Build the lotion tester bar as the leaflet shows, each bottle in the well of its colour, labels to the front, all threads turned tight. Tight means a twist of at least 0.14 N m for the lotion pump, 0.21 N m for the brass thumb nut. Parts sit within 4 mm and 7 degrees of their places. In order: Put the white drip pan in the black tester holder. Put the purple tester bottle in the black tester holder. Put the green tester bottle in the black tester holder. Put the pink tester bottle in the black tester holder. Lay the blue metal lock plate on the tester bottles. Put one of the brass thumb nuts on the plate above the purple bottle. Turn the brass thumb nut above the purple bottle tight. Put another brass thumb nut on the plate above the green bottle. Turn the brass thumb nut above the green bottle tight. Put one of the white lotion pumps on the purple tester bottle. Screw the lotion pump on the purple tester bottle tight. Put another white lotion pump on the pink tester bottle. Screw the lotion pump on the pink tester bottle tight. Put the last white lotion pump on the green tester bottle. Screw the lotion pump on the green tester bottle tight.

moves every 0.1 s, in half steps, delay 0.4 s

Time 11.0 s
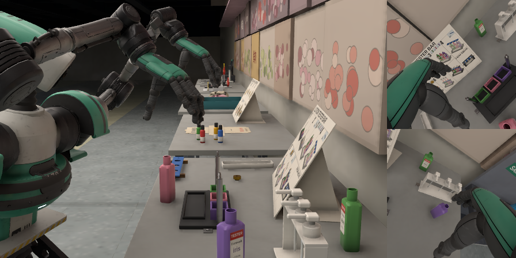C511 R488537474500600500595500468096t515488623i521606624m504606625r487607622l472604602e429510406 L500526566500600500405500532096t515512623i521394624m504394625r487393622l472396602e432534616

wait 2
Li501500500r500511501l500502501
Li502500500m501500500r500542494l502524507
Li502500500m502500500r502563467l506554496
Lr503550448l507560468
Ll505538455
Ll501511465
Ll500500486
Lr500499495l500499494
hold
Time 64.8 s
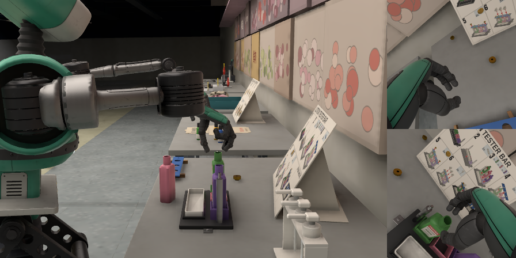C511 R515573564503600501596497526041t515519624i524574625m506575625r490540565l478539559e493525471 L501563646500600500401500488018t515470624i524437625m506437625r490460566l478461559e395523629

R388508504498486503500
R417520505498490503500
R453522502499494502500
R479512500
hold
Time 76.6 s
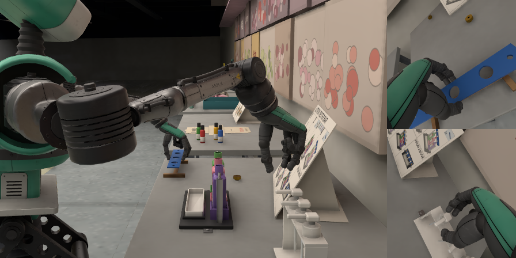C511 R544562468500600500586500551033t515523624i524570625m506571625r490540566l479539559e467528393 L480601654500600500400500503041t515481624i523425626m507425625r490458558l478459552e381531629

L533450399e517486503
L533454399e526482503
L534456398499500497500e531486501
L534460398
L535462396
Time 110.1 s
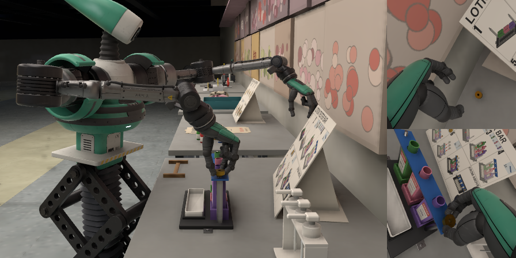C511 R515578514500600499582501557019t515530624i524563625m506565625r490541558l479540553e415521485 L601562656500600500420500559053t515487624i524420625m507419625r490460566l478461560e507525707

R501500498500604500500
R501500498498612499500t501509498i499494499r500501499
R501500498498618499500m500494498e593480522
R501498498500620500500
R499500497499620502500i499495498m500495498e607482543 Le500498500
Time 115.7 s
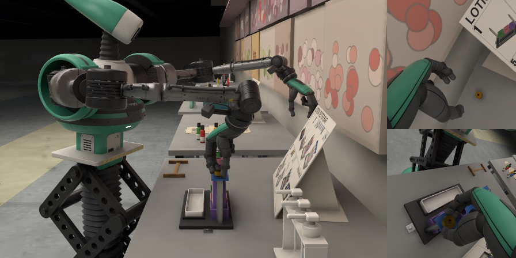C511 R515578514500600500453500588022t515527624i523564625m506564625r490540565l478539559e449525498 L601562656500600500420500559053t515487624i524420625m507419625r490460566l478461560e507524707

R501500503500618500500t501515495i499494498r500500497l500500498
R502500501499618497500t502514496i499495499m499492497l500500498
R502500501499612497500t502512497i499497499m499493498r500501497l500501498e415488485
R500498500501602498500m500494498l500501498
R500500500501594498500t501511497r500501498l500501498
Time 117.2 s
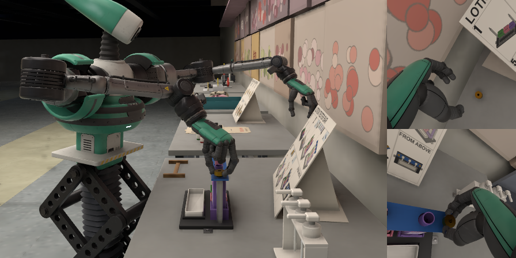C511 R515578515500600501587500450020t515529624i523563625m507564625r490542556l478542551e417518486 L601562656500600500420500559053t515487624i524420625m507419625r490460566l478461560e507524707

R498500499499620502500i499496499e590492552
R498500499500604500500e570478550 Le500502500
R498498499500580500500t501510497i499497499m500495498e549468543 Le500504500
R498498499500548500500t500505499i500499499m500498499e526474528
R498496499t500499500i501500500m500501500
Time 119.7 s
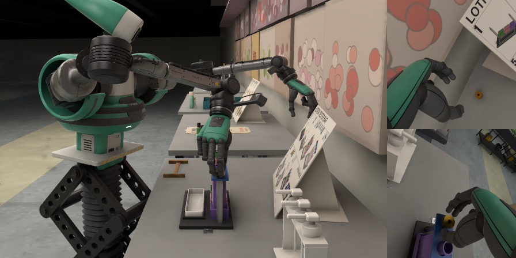C511 R515577514500600501476501403032t515523624i524570625m506570625r490540566l479539559e450508502 L601562656500600500420500559053t515487624i524420625m507419625r490460566l478461560e507525707

R500500500503380499500e396532461
R498500499501384498500
R497500501501394498500
R498498499503402499500e453524490
R501498498503408499500
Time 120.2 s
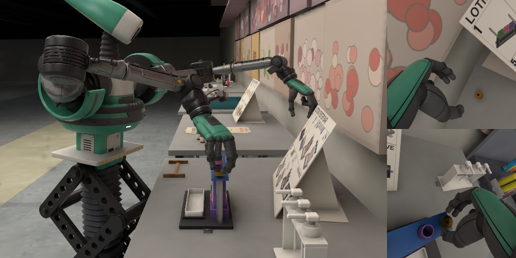C511 R515576515499600500572501430032t515523624i524570625m506570625r490540566l479539560e428508490 L601562656500600500420500559053t515487624i524420625m507419625r490460566l478461560e507525707

R501498498503412499500
R501500498503414499500
R501500498503412499500e521540496 Le501500498
R501500498503406499500e539548499
R498502499502396501500
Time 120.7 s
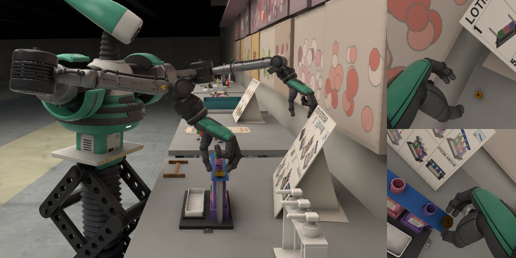C511 R515575515499600499599501512032t515523624i524570625m506570625r490540566l479539560e412514486 L601562656500600500420500559053t515487624i524420625m507419625r490460566l478461560e507525707

R500500500501388498500
R500498500501382498500
R500500500500380500500e609506535
R500504500500378500500
R500510500500378500500e607494555
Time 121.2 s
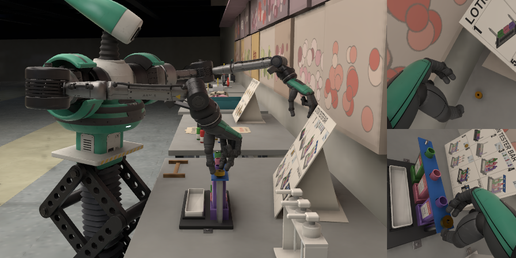C511 R515576514500600500558500581032t515523624i524570625m506570625r490540566l479539560e419523486 L601562656500600500420500559053t515487624i524420625m507419625r490460566l478461560e507525707

R500514500499400502500t500505500i500497500m500496500e587496550 Le499494497
R501508498497444501500e543494530
R499504497497484501500m500496500
R497500498497504501500t500499500i500497501m500496501
R497500501497518501500
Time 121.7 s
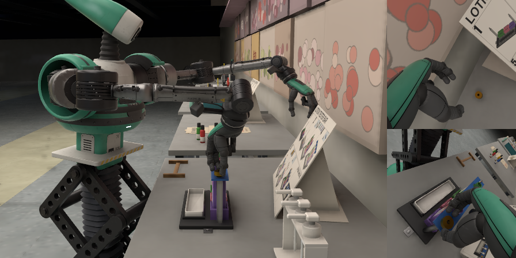C511 R515577514501600502459499591032t515523624i524570625m506570625r490540566l479539560e444525494 L601562656500600500420500559053t515487624i524420625m507419625r490460566l478461560e507525707

R498500499497534501500t500501500i500499500m500501500
R500500500500560500500t501507499m500499499l500500499
R500500500500588500500t501514497i499496499m500495498r500500497l501500498e427496459
R498500499500610500500t501514497m500494498l501501497
R499500502500618500500i499496499r500500497
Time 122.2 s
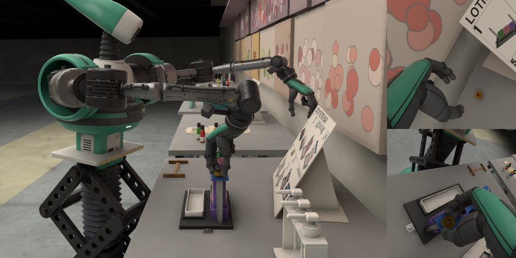C511 R515578514501600500453500588025t515525624i524565626m506564626r490540566l479539560e449524498 L601562656500600500420500559053t515487624i524420625m507419625r490460566l478461560e507524707

R499500502498620499500t502512497m499493497r500500497l501500497e395490467
R499500502498618499500t503514497i499496499m499491497r500500497l500500498
R499498502499612497500t503514496r500500497l500500498
R500500500501600498500m500492497r500500497l500500498
R500500500499592497500t502512497m500493498l500501498
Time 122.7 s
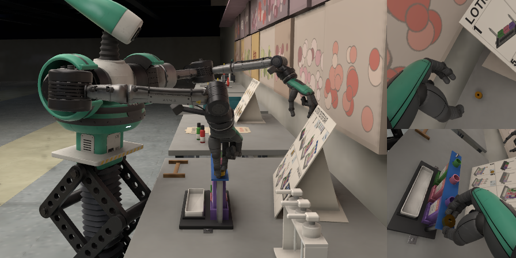C511 R515578514499600500525501597020t514529624i523564625m506564625r490540563l479540557e430524488 L601562656500600500420500559053t515487624i524420625m507419625r490460566l478461560e507524707

R500500500498590499500t501510497i500497499m500494498r500501497l500501498e478482499
R499500502497588501500t501509498
R502500501497590501500t501508498i500498499m500494498l500501499
R502500501497598501500r500501499l500501499
R501500498498608499500m500493497
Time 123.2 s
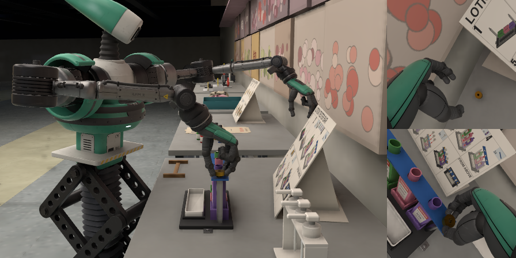C511 R515578514500600500595500531020t515529624i523564625m506564625r490540559l479540553e412521485 L601562656500600500420500559053t515487624i524420625m507419625r490460566l478461560e507524707

R501500498498614499500t502509498r500501499e581480520
R501500498497618501500t502510497i500497499m500492497r499501499
R501498498496620503500t501511497
R503498499496622503500t501512497i499496499r500501500e611486543
R501498498496622503500t501513497m499492497
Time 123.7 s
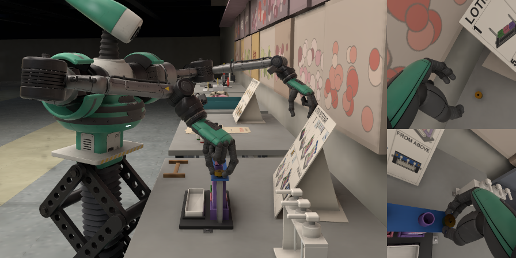C511 R515578514500600502586501448021t514529624i524564625m506564625r490542556l478541551e417518486 L601562656500600500420500559053t515487624i524420625m507419625r490460566l478461560e507524707

R500498500496618503500e592490553
R500498500498602503500e572478551
R500498500499578502500t501511498i500497500m500493498e550468546 Le500494500
R498496499500546500500t501504499i500499500m500497499
Rt500499500i500500499m500500499
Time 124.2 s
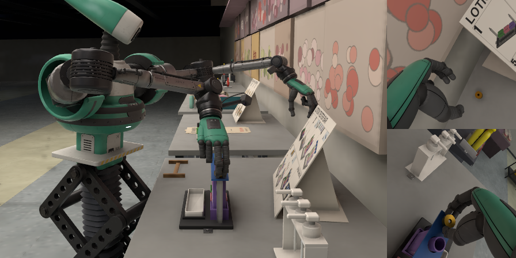C511 R515578514501600502499502400020t514529624i523563624m506564625r490543556l478542551e441515494 L601562656500600500420500559053t515487624i524420625m507419625r490460566l478461560e507524707

Rt500499500i500501500m500501500
Rt500499500i500502500m500502500
Rt500498500i500503500m500502500
R500498500t500497500i500504500m500503500
Ri500502500m500503500
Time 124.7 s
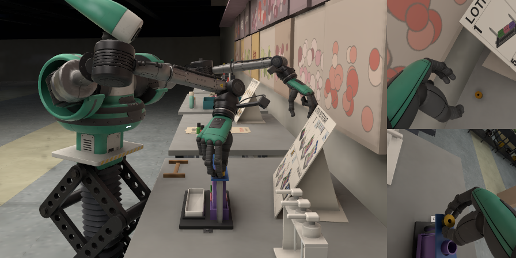C511 R515578514501600501453501412022t515528625i524564625m506565625r490543556l478542551e452510503 L601562656500600500420500559053t515487624i524420625m507419625r490460566l478461560e507524707

Rt500498500i500501501m500503500r500500503l500499503
R500496500500484500500i500501501r500499504
R500490500500440500500i500502500r500496505l501498506e465478481
R498486499500400500500r500498505e437470465
R497488501500382500500t501500500i500501500r500500504l500500503e416478453
R497494501500378500500r500501503l500500502e408496451
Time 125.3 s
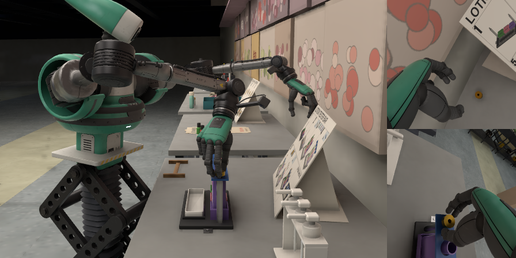C511 R515578514500600501453501412030t514524625i524568625m506569625r490543557l478541552e452510503 L601562656500600500420500559053t515487624i524420625m507419625r490460566l478461560e507524707

R497500501500378500500r500500502
R500500500501378498500r500500502
R500500500501380498500l501500501e395532462
R498500499501384498500r500500501
R497498501501392498500
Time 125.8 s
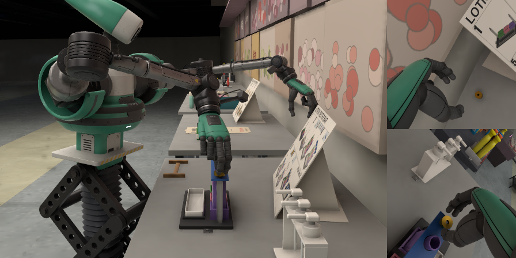C511 R515576514499600501530501405032t515524625i524570625m506570625r490541564l478540558e437506495 L601562656500600500420500559053t515487624i524420625m507419625r490460566l478461560e507524707

R500498500503402499500
R501500498503408499500e475514495
R501500498503412499500
R501498498503412499500e510528494
R501500498502406501500e530546496 Le498498499
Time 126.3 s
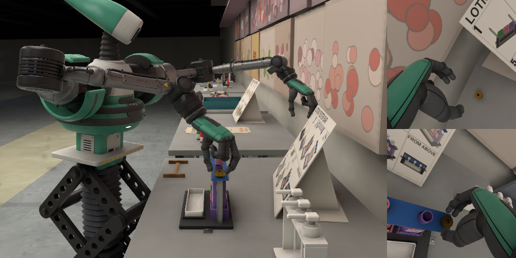C511 R515576515499600499597501476032t515524625i524570625m506570625r490541566l479539559e414514486 L601562656500600500420500559053t515487624i524420625m507419625r490460566l478461560e507524707

R499502497502400501500
R498502499503392499500
R502500501501384498500
R502498501501378498500
R500498500500378500500
